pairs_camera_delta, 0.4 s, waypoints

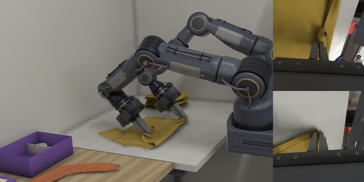R 194 107 1900, 66 73 -17, 58 -64 -50, 4. L 40 155 1731, 65 74 -17, 59 -64 -50, 3. Base. Camera 1362, -5 -97 -23

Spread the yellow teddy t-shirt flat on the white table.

R: position x=+3 y=-4 z=-2 rotation rx=+0.5 ry=-0.2 rz=+0.6 grip=+15 | L: position x=+4 y=-4 z=-4 rotation rx=+0.2 ry=+0.1 rz=-0.5 grip=+19 | base forward=+0 left=+0 turn_left=+0.0
